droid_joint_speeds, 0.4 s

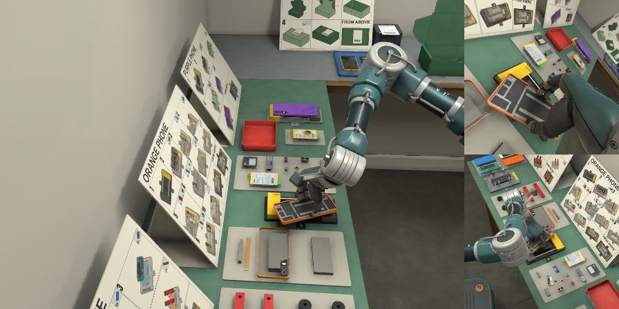R joints 112 20 -111 112 82 -100 142, 483 -39 53, 0 0 -100, 58 -81 0, 54, tips 15 13 125, 24 81 125, 7 84 126, -10 43 56, -22 42 51. Torso joints 558. Base. Camera 379 825 833, 27 -76 -59, -94 -33 -2

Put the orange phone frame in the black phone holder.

[0.05, -0.05, -0.20, -0.29, 0.33, -0.03, 0.38, 0.59, 0.000, 0.000, 0.000, 0.000, 0.000, 0.000, 0.000, 0.000, 0.000, 0.000, 0.000, 0.000, 0.000, 0.000, 0.000, -0.001, 0.000, 0.000, 0.000]
